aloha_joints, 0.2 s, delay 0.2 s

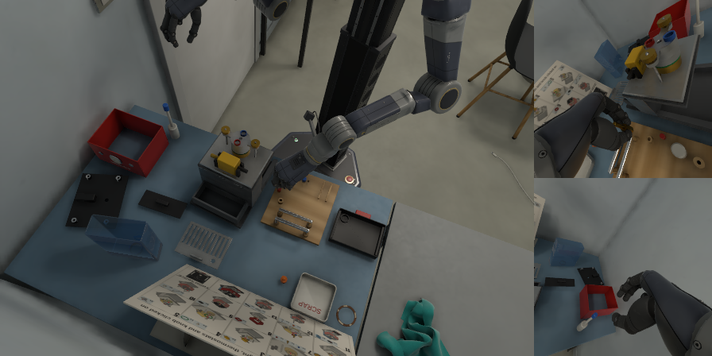R joints 54 13 -49 128 -1 -85 13, 457 -272 411, 25 -7 -97, 93 -25 26, 29, tips 15 24 124, 24 69 126, 7 69 125, -10 40 66, -21 39 60. L joints 74 21 -98 85 25 -42 -6, 479 137 153, 7 -3 -100, -90 43 -7, 6, tips 15 -34 124, 23 -55 125, 6 -57 126, -10 -43 56, -22 -42 51. Torso joints 809. Base. Camera 898 404 1068, -38 -30 -88, -67 74 4
[1.298, 0.373, -1.711, 1.490, 0.444, -0.726, -0.109, 0.07, 0.015, -0.034, 0.124, 0.023, -0.055, 0.125, 0.006, -0.057, 0.126, -0.010, -0.043, 0.056, -0.022, -0.042, 0.051, 0.950, 0.226, -0.858, 2.234, -0.017, -1.492, 0.233, 0.31, 0.015, 0.024, 0.124, 0.024, 0.069, 0.126, 0.007, 0.069, 0.125, -0.010, 0.040, 0.066, -0.021, 0.039, 0.060, 0.809, 0.000, 0.000, 0.000]

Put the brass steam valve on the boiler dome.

[1.130, 0.465, -1.545, 1.753, 0.456, -1.029, 0.032, 0.00, 0.016, -0.049, 0.120, 0.022, -0.049, 0.123, 0.005, -0.049, 0.122, -0.010, -0.042, 0.056, -0.021, -0.041, 0.051, 0.949, 0.228, -0.858, 2.234, -0.016, -1.493, 0.234, 0.30, 0.015, 0.025, 0.124, 0.024, 0.070, 0.125, 0.007, 0.069, 0.126, -0.010, 0.041, 0.066, -0.021, 0.039, 0.060, 0.809, 0.000, 0.000, 0.000]
